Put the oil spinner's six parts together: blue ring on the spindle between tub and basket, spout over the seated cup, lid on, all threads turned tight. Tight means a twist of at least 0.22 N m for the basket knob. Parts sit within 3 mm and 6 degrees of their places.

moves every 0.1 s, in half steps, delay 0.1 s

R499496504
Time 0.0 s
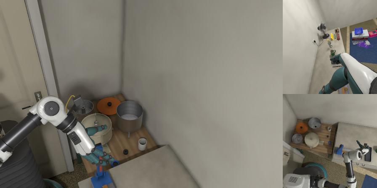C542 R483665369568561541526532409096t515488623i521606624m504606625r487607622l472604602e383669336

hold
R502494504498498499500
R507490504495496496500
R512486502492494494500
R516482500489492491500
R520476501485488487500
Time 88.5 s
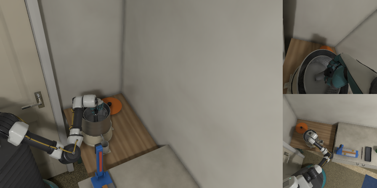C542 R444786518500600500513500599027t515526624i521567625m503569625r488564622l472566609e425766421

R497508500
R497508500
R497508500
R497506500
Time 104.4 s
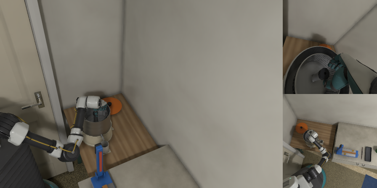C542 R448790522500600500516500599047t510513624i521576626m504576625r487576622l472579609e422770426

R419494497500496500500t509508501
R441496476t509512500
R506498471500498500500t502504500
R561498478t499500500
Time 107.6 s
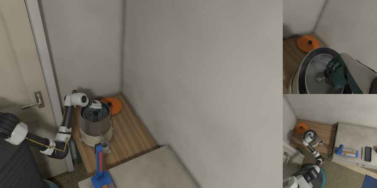C542 R444790519500600500577500564026t511527624i523566626m504568625r487560622l472562609e403784439

R501496498498540499500
R501496498498530499500t512533487
R500496500498522499500
R501494498500516500500t514534487i497480493m500489496
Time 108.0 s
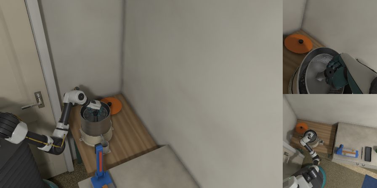C542 R445790519500600500591500541026t509526624i523566626m504568625r487560622l472562609e396786447

R501494498500514500500t515535486
R501496498500514500500
R501496498498516499500t516535486
R501494498498516499500
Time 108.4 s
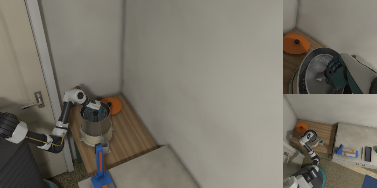C542 R445790519500600500594500533026t509526624i522566626m504568625r487560622l472562609e394786450

R501494498500516500500t517535486
R501496498500516500500
R498496499500496500500t519535486
hold
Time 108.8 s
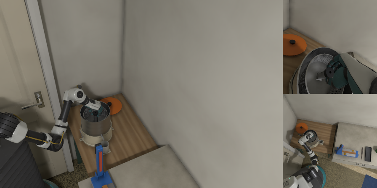C542 R445790519500600500597500524026t509526624i522566626m504568625r487560622l472562609e392786452

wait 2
R497496500
Rt513524493i498486496m500493498
Rt503506499i499497499m500498499
R497494500t500498500i500501500m500501500r500502500l500502500
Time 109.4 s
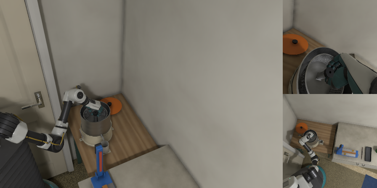C542 R445790519500600500595500530026t511526624i522566626m504568625r487560622l472562609e393786451

Rt501497500i500503500m500504500r500504500l500504500
R497492500t502493500i500506500m500506500r500509500l500509500
Rt504487500i500513500m500514500r500513500l499516500
R497492497t503490500i499510500m500508500r500511500l500513500
